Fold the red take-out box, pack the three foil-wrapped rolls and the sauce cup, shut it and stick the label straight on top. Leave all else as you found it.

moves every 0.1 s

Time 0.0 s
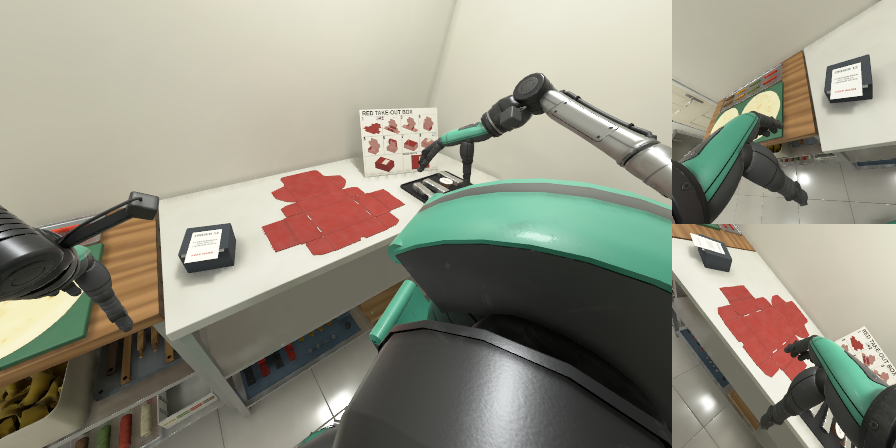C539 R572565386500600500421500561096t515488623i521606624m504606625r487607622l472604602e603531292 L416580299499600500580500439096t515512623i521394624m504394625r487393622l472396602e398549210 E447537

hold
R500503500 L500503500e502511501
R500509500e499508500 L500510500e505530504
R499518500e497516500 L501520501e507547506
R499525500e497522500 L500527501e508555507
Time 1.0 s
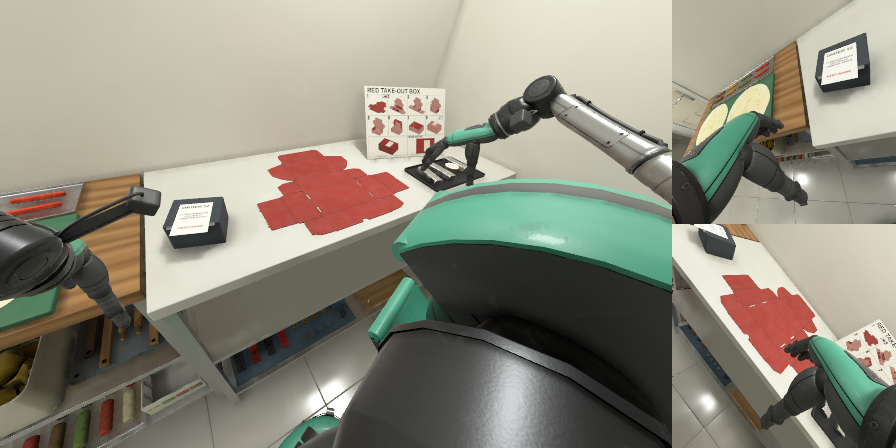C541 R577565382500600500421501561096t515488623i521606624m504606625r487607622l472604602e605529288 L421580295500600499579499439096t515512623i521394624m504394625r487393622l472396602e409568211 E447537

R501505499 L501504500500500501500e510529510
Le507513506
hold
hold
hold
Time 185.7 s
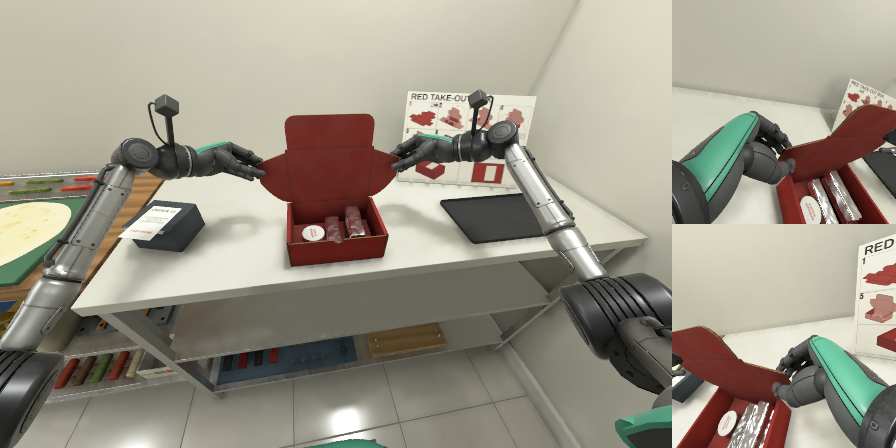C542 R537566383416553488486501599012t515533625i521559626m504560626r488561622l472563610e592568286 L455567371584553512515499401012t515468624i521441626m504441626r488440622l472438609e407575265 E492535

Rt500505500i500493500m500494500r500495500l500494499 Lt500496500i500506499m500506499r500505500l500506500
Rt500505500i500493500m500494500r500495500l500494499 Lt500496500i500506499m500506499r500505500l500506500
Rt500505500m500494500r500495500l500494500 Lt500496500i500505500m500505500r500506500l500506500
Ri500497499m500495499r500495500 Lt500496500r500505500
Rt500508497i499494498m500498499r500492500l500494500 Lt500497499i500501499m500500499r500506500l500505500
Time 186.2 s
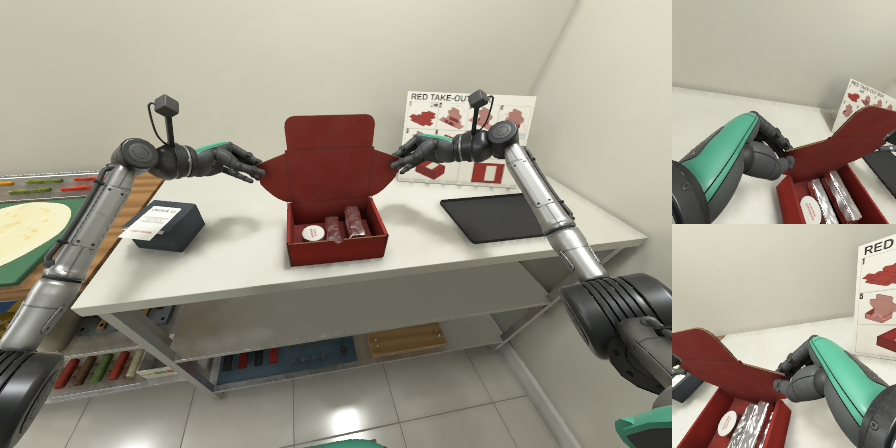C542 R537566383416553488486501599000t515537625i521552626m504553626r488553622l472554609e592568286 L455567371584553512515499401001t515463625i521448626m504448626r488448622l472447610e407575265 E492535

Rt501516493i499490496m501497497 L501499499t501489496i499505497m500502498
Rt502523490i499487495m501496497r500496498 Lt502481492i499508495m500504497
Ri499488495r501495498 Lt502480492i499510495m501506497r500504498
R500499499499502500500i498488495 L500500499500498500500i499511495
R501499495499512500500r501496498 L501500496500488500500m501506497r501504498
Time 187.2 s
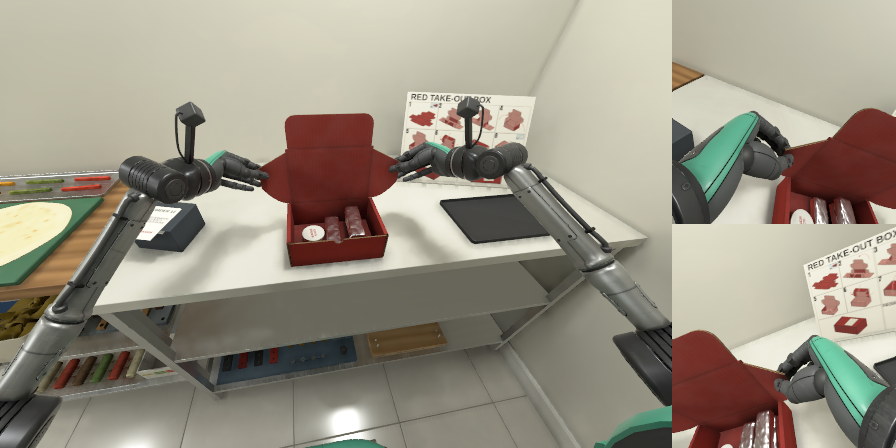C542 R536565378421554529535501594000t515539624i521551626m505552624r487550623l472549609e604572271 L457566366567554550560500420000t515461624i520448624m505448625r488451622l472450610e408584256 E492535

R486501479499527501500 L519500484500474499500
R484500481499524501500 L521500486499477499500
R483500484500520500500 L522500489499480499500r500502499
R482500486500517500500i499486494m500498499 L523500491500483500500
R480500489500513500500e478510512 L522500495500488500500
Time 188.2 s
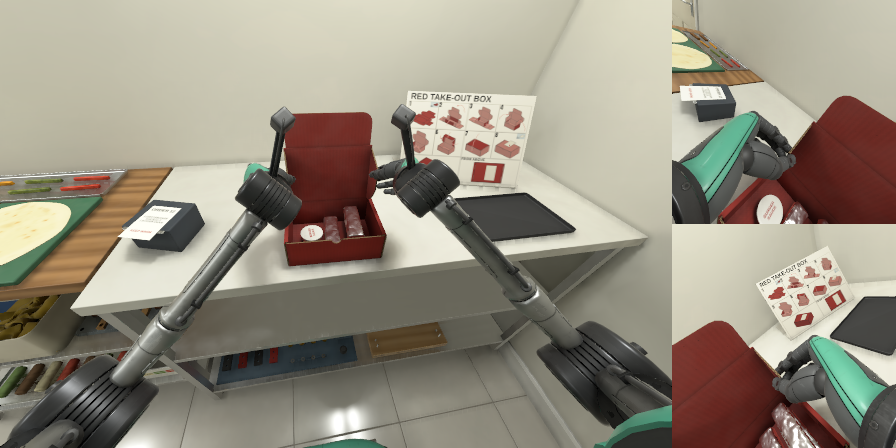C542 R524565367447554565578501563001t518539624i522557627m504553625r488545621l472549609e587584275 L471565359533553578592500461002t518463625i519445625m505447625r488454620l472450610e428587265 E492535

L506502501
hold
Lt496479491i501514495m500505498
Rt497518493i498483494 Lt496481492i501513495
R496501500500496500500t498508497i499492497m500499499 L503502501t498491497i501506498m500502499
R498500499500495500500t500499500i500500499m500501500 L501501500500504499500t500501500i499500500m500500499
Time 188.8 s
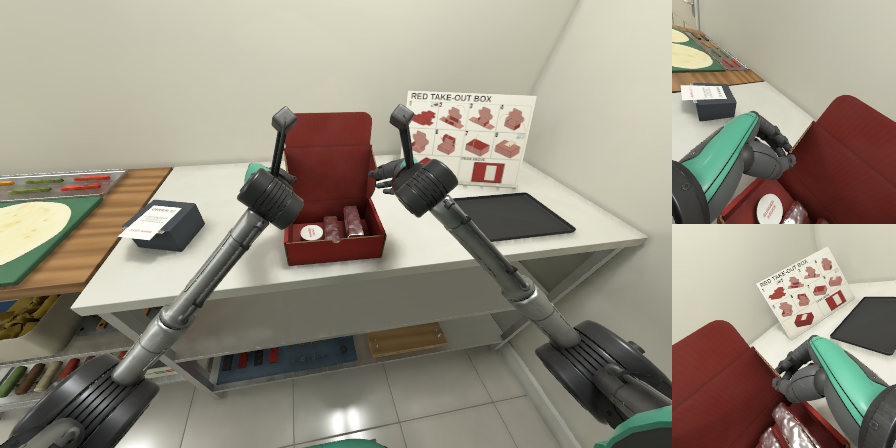C542 R524565367446554565577500563002t518539624i522558627m504553625r488545621l472549609e587584276 L471565359533553578592499461003t518463625i520444626m504447625r488454620l472450610e428587265 E492535

R502501500500494501500t500499500i500501500r500501500l500501500 L498501499500506500500t500502500i499499500m500499500r500499500l500499500
R506501500499494500500t500498500i500501500m500502500r500503500l500502500 L494501498500507500500t500502500i499499500m500498500r500498500l500498500
R510501500499493500500t500498500i500501500m500503500r500504500l500503500 L489502497499507500500t500502500i500498500m500497501r500496500l500496500
R513500500500491500500t500496500i500503500m500504500r500505500l500505500 L487501496499508500500t500504500i500497499m500495500r500495500l500495500
R518501499500488500500t498491500i500510498m500509500r500510500l500514501 L483500494500511499500t499508500i501491499m500489500r500486501l500486500
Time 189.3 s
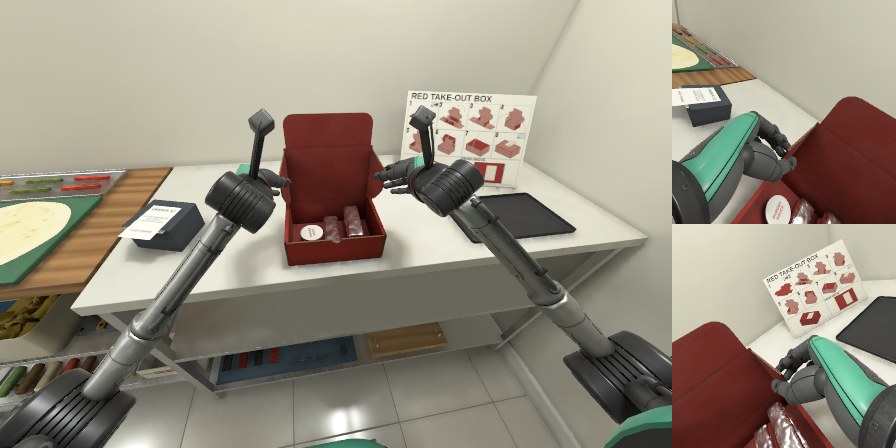C542 R528565367438553558569501572010t518534625i522562627m504557625r488550621l472553609e594582271 L468565357542554573587499450011t518467625i519440626m504443625r488449620l473446610e423588261 E492535

R522500497500485500500t498487500i499514497m500514500r500521501l500518500 L479500491501515499500t498512500i501484499m500486500r500483501l500481500
R526500497501481501500t497483500i499515498m500517500r500522501l500522500 L475501490502519498500t498516500i502479499m500482501r500480501l500478500e459497471
R528500498502478503500t498482499i499515499m500516500r500522501l500517500 L473500491502522497500t498518500i501482500m500483501r500481501l499483501e455491468
R526500504502475505500t499486499i500511500m500514500l501513500 L473501497503524496500i501490500m500486500l500485499e457487470
R524500511502475507500t499492500r499511500l501507500 L474501504504525494500r500488500e462483475
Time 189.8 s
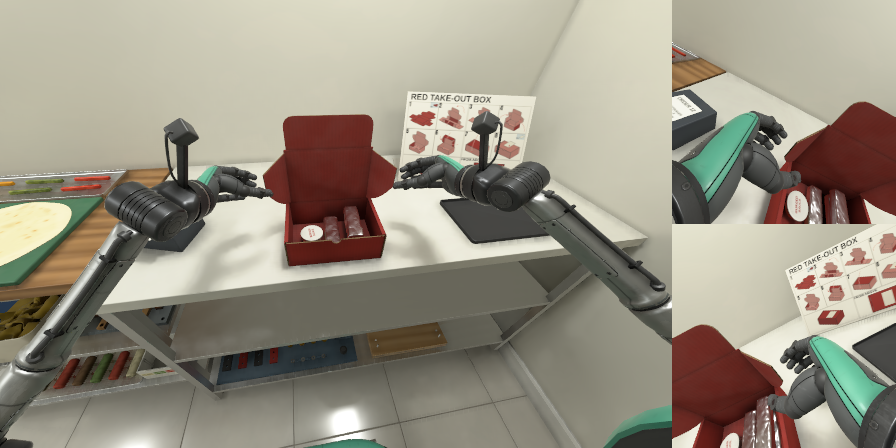C542 R540566366419549532538502593054t515512624i521582625m504581625r488579622l473581610e612571260 L457566354568549554563499422056t515489625i521416625m504418626r488422622l472417610e403586248 E492535

R522501521502476508500l500506500e503491507 L476503513505525492500e469480486
R518501529502476510500e481513523 L478501522505524490500
R509503534502476512500 L481502530505522489500
R501502538502477512500 L485502537505521489500t500499500
R494502535501480511500 L492501537504518490500
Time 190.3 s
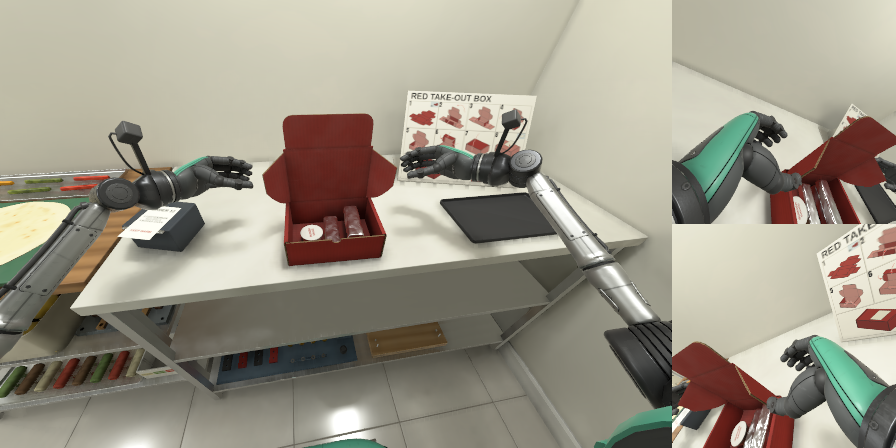C542 R545565380405531497497502600058t515510625i521584625m504583625r487584622l472585610e602573273 L449566365592532523525498403059t515490625i521416625m504416625r488416622l473414609e395577249 E492535

R492501529501485508500 L498501531503514492500
R494501518500491505500 L502500519502509495500
L502499507
hold
hold
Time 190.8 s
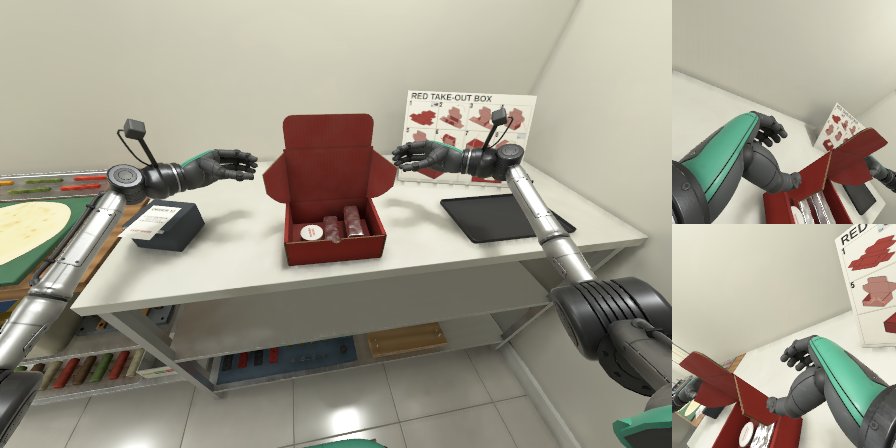C542 R543565386404525486486501599058t515510625i521584625m504583625r487584622l472585610e590570286 L449566372596526513514499401058t515489625i521416625m504416625r488416622l473414609e403576260 E492535

hold
hold
L500501501
R501501501
L501500500
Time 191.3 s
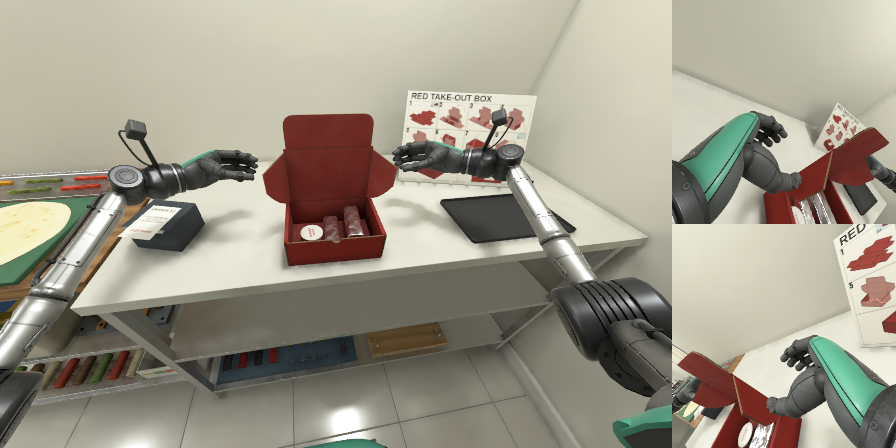C542 R543566386404525486486502599058t515510625i521584625m504583625r487584622l472585610e591570286 L449567372596526514514499401058t515489625i521416625m504416625r488416622l473414609e403577260 E492535

R500500500
hold
hold
R490499498501500500500 L509499502501501500500
R481499495 L517499503
R477500492501501500500 L521500500
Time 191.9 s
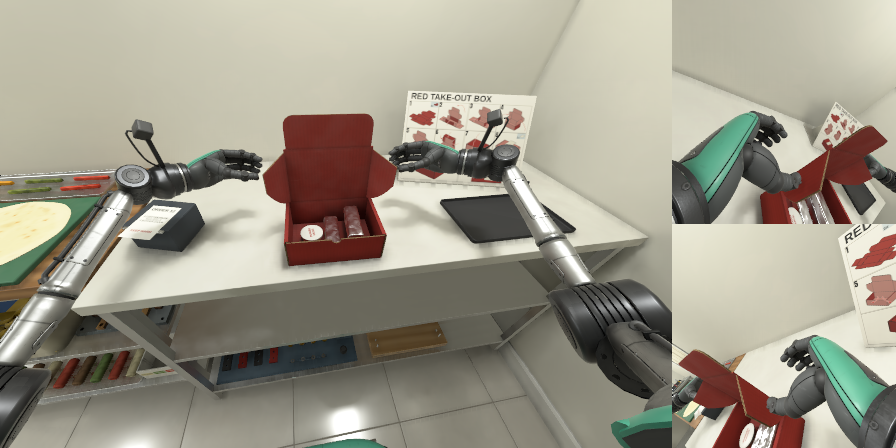C542 R539566385404526486486501599058t515510625i521584625m504583625r487584622l472585610e590571285 L453567373596526513513500401058t515489625i521416625m504416625r488416622l473414609e405577261 E492535

R481500490 L518500495
R484499487 L517500491
R486499486 L515499490
R486500486 L516499491i500501500
R486500488 L517500493500501500500
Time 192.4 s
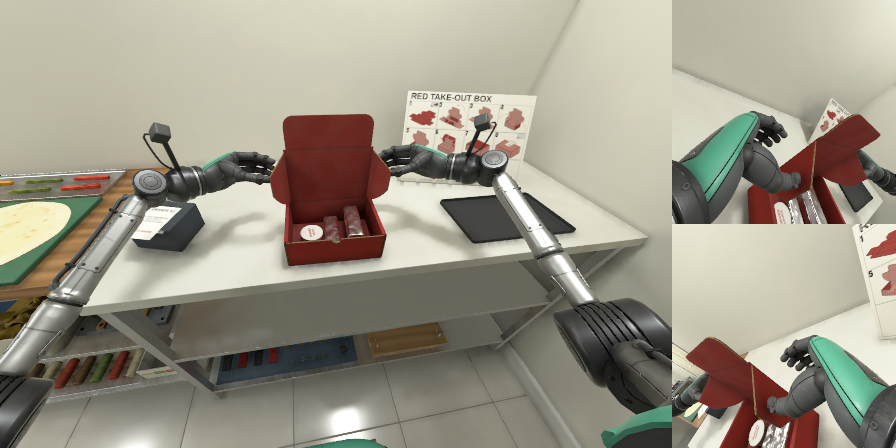C542 R531566380404526488487500599058t514510625i521584625m504583625r487584622l472585610e592576280 L461567369596526513514500401058t515489625i521416625m504416625r488416622l473414609e405579259 E492535

R484499490t501500500 L518500495t500501499
R483499492 L518500498
R482499494 L518499500
R481500496 L518499502t501502500
R482500499t502499500 L516499503
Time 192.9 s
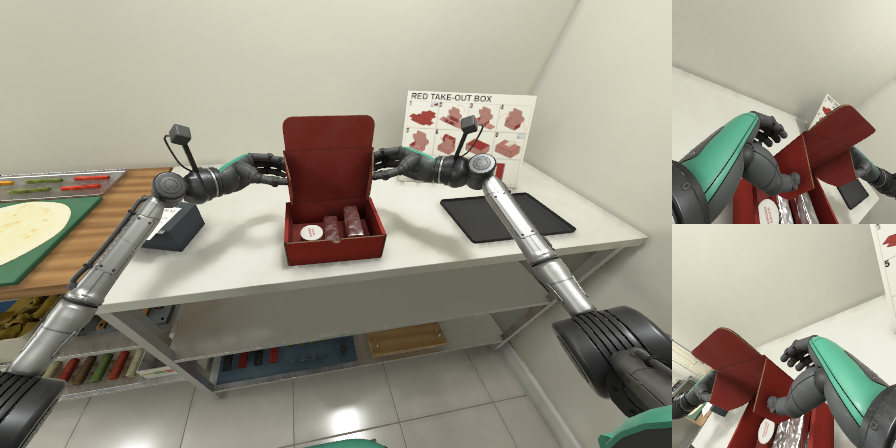C542 R522566376404526487487500599058t514511624i521584625m504583625r487584622l472585610e591578279 L470567368596526512513500401058t514489624i521417625m504416625r488416622l473414609e407580260 E492535

R485499501t501502500i500496500m500497500r500497500l500499499 L513500504t501497501i500503500m500503500r500503500l500504500
R490500501t501505500i500494500m500495500r500495500l500497499 L509500504t501490500i500509500m500508500r500508500l500510500
R494500502499500500500l500496500 L506500503499500500500t501487500i500512500m500512500r500512500l500513500
R496500502t500499500i500495500m500495500r500495500l500495500 L503500504498499500500t500498500i500512500m500512500r500512500l500512500
R496499503498500500500i500495500m500495500r500495500l500494500 L503500504498499500500t500501500i500499500m500499500r500504500l500502500
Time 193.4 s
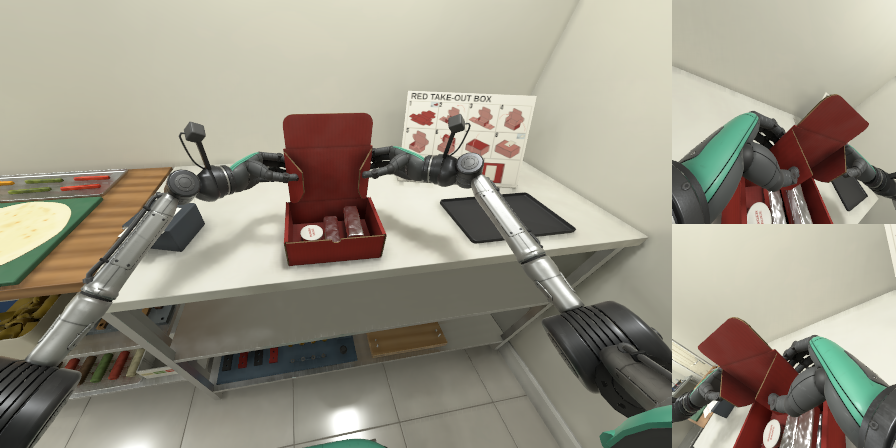C542 R518566377404526487487501599048t515515624i521578625m504578625r487578622l472581609e589578281 L474567370596526512513499401038t516481624i521428625m504428625r488428622l473427609e409579263 E492535

R495500503m500495500r500495500e500496503 L503500505498500500500t500497500i500497500m500496500
R495500503498500500500i500496500m500495500r500495500l500495500 L503500504498500500500
R496500503i500496500m500495500r500495500l500494500 L503500504498500500500t500491499i500504499m500502499r500503500l500502500
R496500503498501500500i500496500m500495500r500495500l500494500 L504500504498500500500l500503500
R495500503498501499500i500496500m500495500r500495500l500495500 L504500505i500504500m500504500l500504500
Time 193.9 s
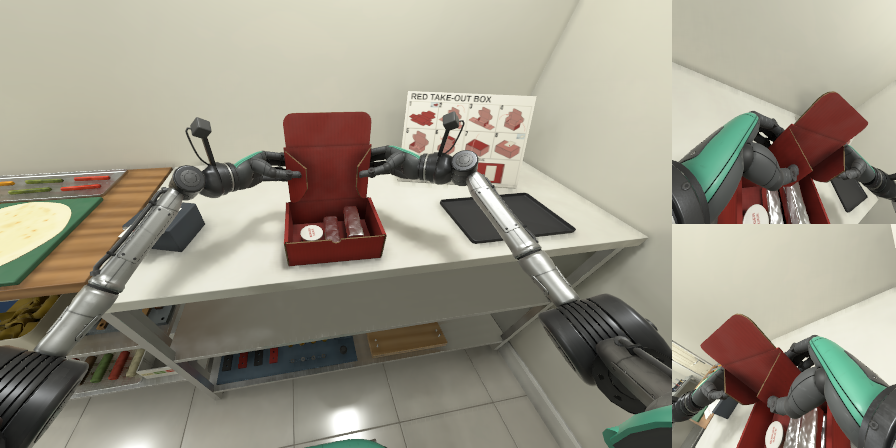C542 R516566378404525486487504599044t514511624i521571625m504570625r487570622l472572609e588576283 L476567373596526511513495401035t516478624i521429624m504426625r488430622l473428609e411578265 E492535

R495500503498500499500i500496500m500495500r500495500l500495500 L503500505498500500500t499496499i500502500r500502500
R495500503498500500500m500495500r500495500l500495500 L502500505i500502500m500502500l500502500
R495500503i500496500m500501500r500495500l500495500 L503500504498499499500t500496500i500502500m500502500r500502500l500502500
R495500502498500500500r500494500l500495500 L503500504t500496500i500502500r500502500
R496499502i500496500r500494500l500495500 L503500504498500500500m500502500l500502500
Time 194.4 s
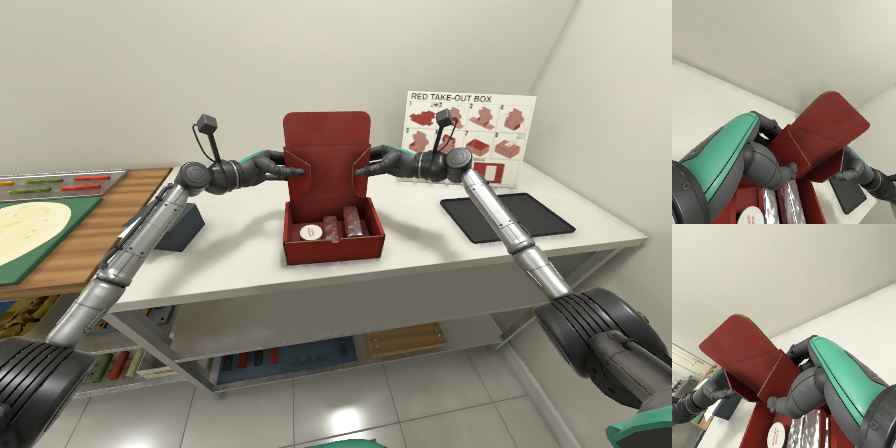C542 R513566380404525485487508599041t514511624i521566625m504567625r487563622l472565609e587575284 L477567375596525511513492401029t516474623i521432625m504429625r488433622l473431609e413577267 E492535

R496499503498500499500i500496500r500499500l500495500 L503500504498500500500t500496500i500502500m500502500r500502500l500502500
R496500503l500495500 L503499503498500500500i500502500m500502500r500502500l500502500
R496500502i500496500l500495500 L502499502t500497500i500502500m500502500r500502500l500502500
R496500502499501500500i500496500l500495500 Lt500497500i500502500m500502500r500502500l500502500
Ri500498500l501500500 Lt500496500i500502500m500502500r500502500l500503500
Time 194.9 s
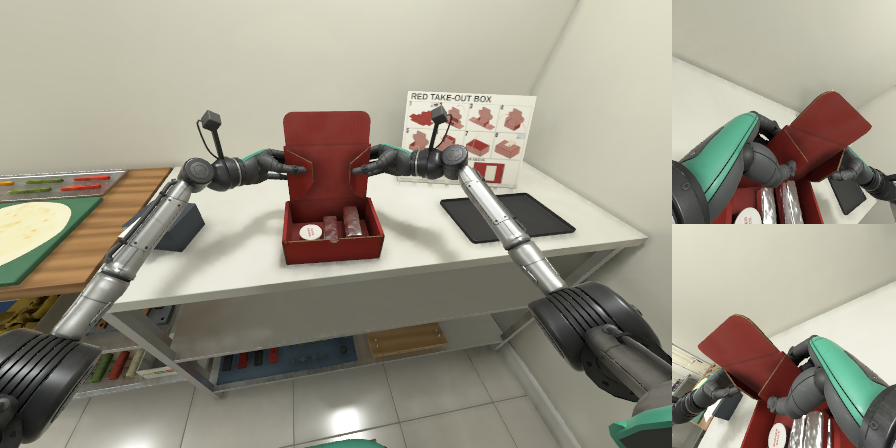C542 R512566381405526485487510599039t514511624i521561625m504569625r487562622l472557609e585574286 L478567376596526510513489401023t515471624i521435625m504432625r488436622l473434609e414576269 E492535

R498499500499500500500t501513499i499498499m500498499r501498499l501505500 Li500502500m500502500r500502500
Rt502521498i499495498m500496499r501497499 Lt501495499i500503500m500503500r500503500l500502500
Rt502526495i499491496m500494498 Lt501494498i500504499m500503499r500502499l500502500
Rt502518497i500490497l500501500 Lt500497499i500503500m500502500l500502500
Rt501513498i500486496m500493499r500499500l500499500 Lt500499500i500501500l500502500
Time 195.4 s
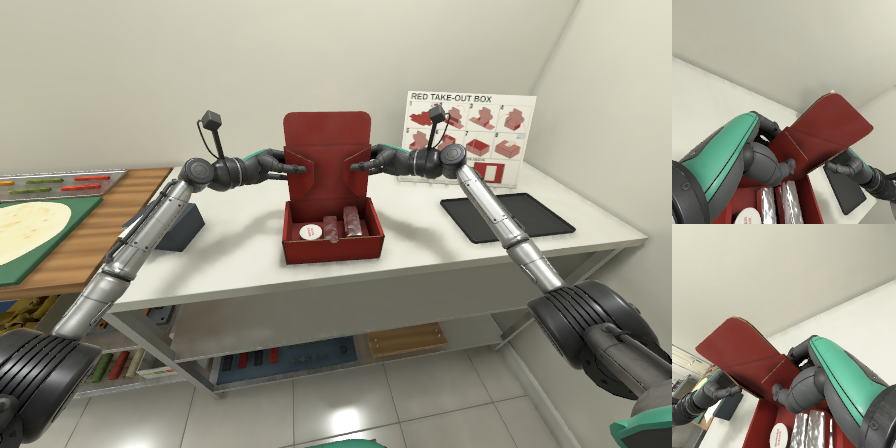C542 R511566381405526484487511599013t516531622i520556623m504563624r488559621l473562609e585574286 L479567376596526510513490401016t515468623i521438624m504436624r488438621l473437609e414576269 E492535

Rt500506499i500487496r500499500
Rt499506499i499488496m500494500 Lr500499500l500502500
Rt500509498i499488496m500495500r500499500l500499500 Lt500499500
Rt500510497i499488496m500496499
Rt500512497i499487496m500496500r500499500l500499500 Lt500499500i500499500l499500500
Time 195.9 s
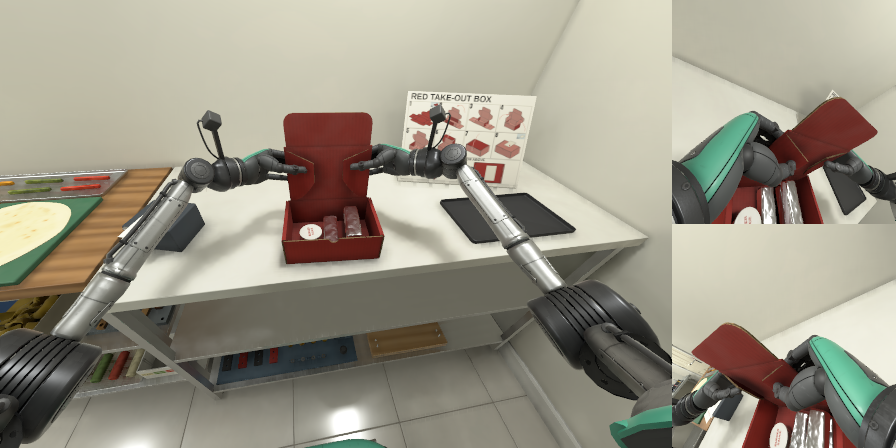C542 R511566381405526485487511599006t515532623i522551624m504555623r488558621l473561609e585574286 L478567376596526510513490401019t515471624i521438625m504436625r488437621l473439609e414576269 E492535

Rt500513496i498487495m500496499 Lr500499500
Rt500514496i498487495m500497500r500499500l500499500 Lt501499500
Rt501516495i498485494m500496499 L500500500
Rr500499500l500499500
Lt500499500i500500501r500499500
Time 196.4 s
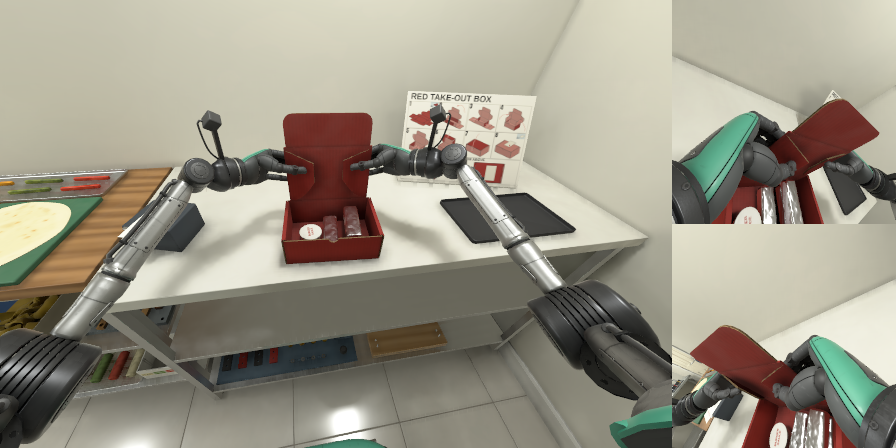C542 R512566381405525485487511599005t515531623i522549625m504552623r488557621l473560609e585574286 L478567376596526510513490401020t515472624i521437625m504436625r488436621l472439609e414576269 E492535

Rt501518495r500499500l500499500 Lt500502500i500496501m500497500r500496500l500492500
Rt500514496i498489495m500498499
R500499499501501500500t500505499i499497499m500499500 Lt500502500
R500499497503501500500t500499500i500501500m500501500r500501500l500501500
R501499496504502501500t500499500i501501500m500502500r500502500l500502500 Lt501500500i500499500
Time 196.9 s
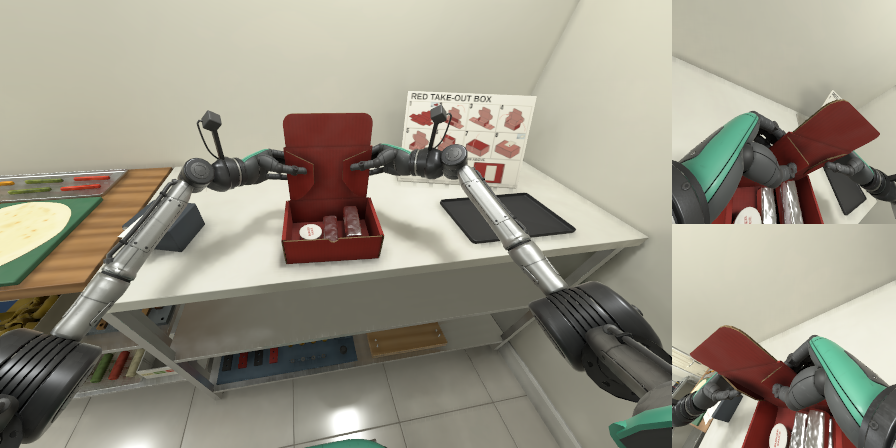C542 R512566381404526486488509599006t514530624i521550626m504552624r488556621l473559609e586575286 L478567376596526510513490401027t514475625i521433626m504433625r487432621l472431609e414576269 E492535

R502498496505502501500t500498500i501502500m500502500r500503500l500503500
R504498496504502501500t500498500m500502500r500504500l500504500
R506498496503501500500t500495499i500508500m500508500r500506500l500507500 Lt501498499
R508499497t501489500i501518499m500512500r500511500l500511500 Lt501497499
R511499498t501483500i500523498m500519500r500514501l499514500
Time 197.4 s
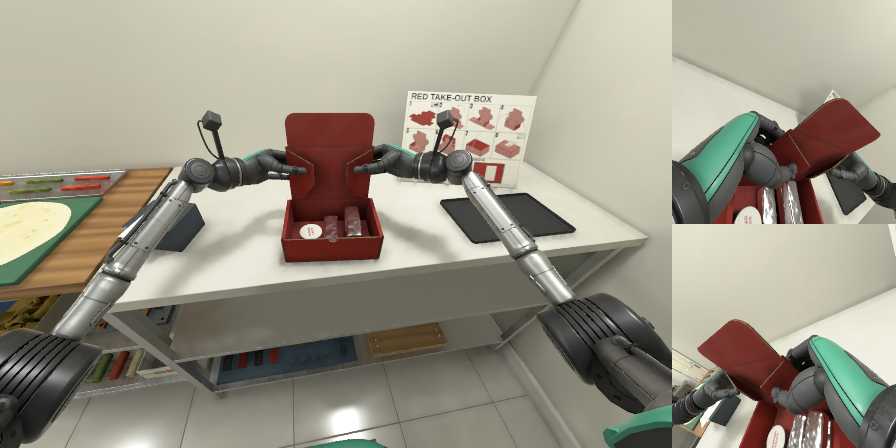C542 R514565379404526490490503599023t514523624i522561626m504561624r488564621l473567609e588577282 L479567376596526510513490401027t515475624i521433626m504433625r487432621l472431609e414576269 E492535

R515500498t502483500i499524496m500516501r500512501l500512500 Lt501497500
R519500498t501487499i498510499m500510501r500508500
R524500499i499500501
R528498500t499500500i499498502m500504500r500505500l500504500
R531495503501501497500t499504501m500503500l500503500 Lt500499500
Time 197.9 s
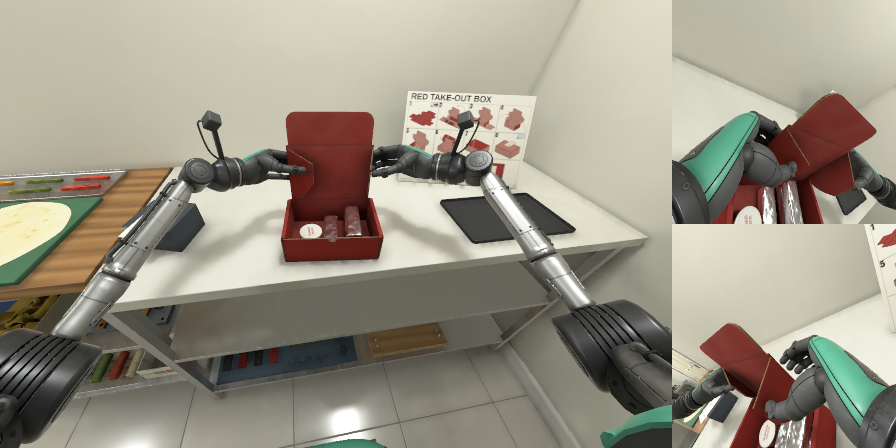C542 R524565379404526490490503599057t515505623i521578625m504577625r488577621l473580609e592576280 L478567376596526510513490401025t516473624i521433626m504433625r487432621l472431609e414576269 E492535

R531489506503502492500t500506501
R528478513505504485500t500506501
R523469518507505478500t500506500
R514463521508507473500t500504500
R503462521510507470500
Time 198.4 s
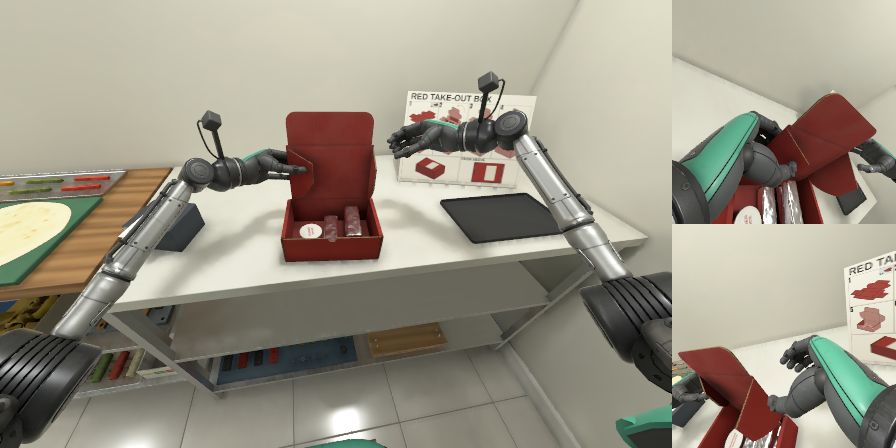C542 R537555386415553500497496600051t515513624i521579625m504579625r488580622l473582609e597563285 L478567376596526510513490401025t515473624i521433626m504433625r487432621l472431609e414576269 E492535

R491463519511507469500
R481466517512507469500
R473468514512507470500 Lt499500500
R468471512512507471500
R461477507511505474500
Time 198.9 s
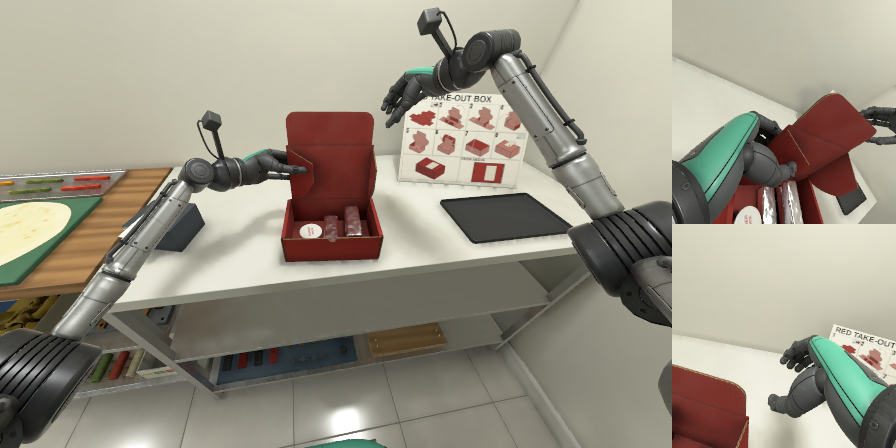C542 R530539395454586522502476597050t515514624i521579625m504579625r488580622l473582609e588547297 L478567376596526510513490401025t515473624i521433626m504433625r487432621l472431609e414576269 E492535

R454485502509504478500
R445492497507502482500e466483516
R440497493506501484500 Le497498500
R439500491505501486500
R442500491504501487500
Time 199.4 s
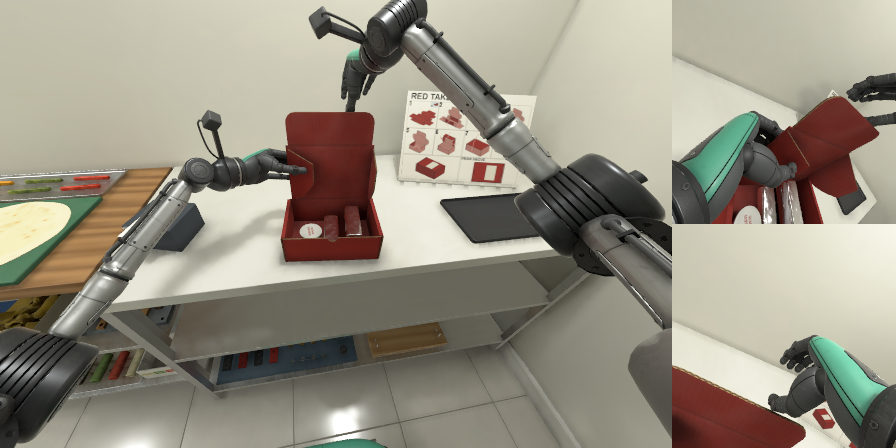C542 R504535395485593534496465593050t515514624i521579625m504579625r488580622l473582609e570538305 L479567376596526510513490401026t514474624i521433626m504433625r487432621l472431609e413575269 E492535

R452501493503500489500
R465500495503500492500 Lt501499500
R482500497
Lt501498500
hold
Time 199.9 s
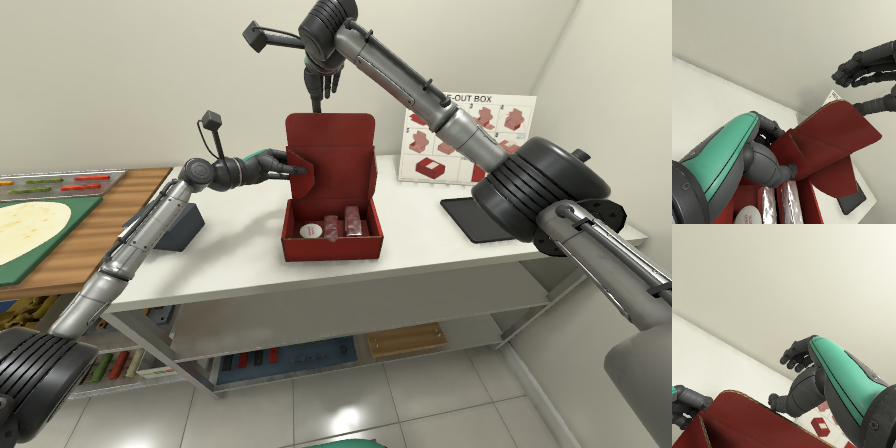C542 R489535393496593538492462592049t515515624i521579625m504579625r488580622l473582609e558535307 L479567376596526510513490401028t514475625i521433626m504433625r487432621l472431609e413575269 E492535

Lt501497499
hold
Rt500499500 Lt501497499
R500500499
Lt501497500
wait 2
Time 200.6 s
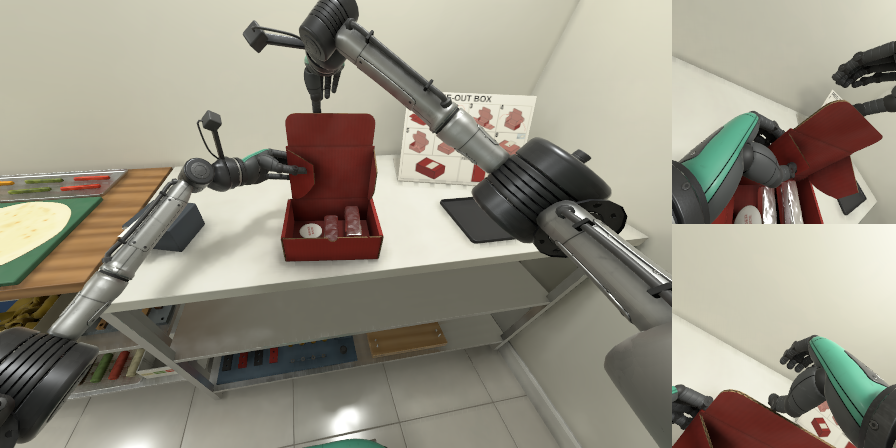C542 R489535392496592538492462592049t515515624i521579625m504579625r488580622l473582609e558535307 L479567376596526510513490401026t515474624i521433626m504433625r487432621l472431609e413575269 E492535

L501500501502501500500t501500500i500506500m500504500r500504500l500505500
L502500502504503500500
L503499503505504500500i500506500m500504501r500504500l500505500
Rt501498500 L504499503505504501500t500499500i500507500m500504501r500504500l500505500
L504499502505504501500t500499500i500506500m500505500r500504500l500505500
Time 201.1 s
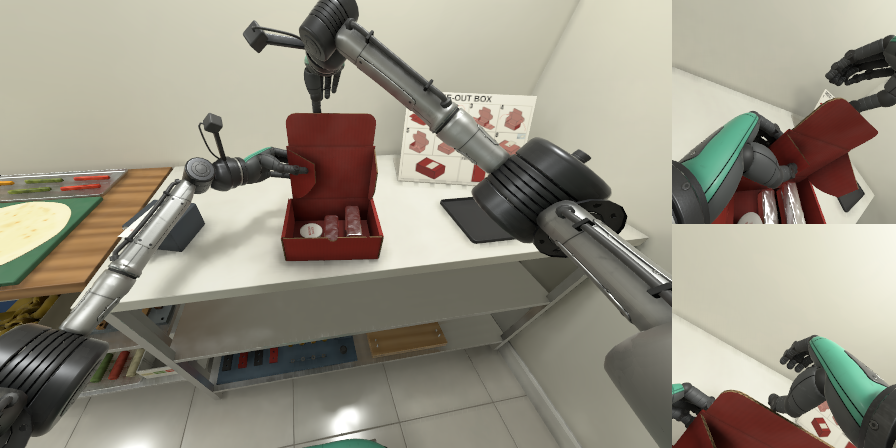C542 R489535392496593538492462592050t515514624i521579625m504579625r488580622l473582609e558535307 L480567377596526506507497400021t515475625i521441626m504438626r487437621l472437609e415575270 E492535

L503500502505503501500i500507500m500506500r500504500l500505500
Rt500499501 Lm500506500r500504500l500505500
R500499500t499500500 Li500502499m500506500r500504500l500505500
Rt499501500 Lm500506500r500504500l500505500
R500499499 Lt500489498i500507498m500502499r500507500l500507500
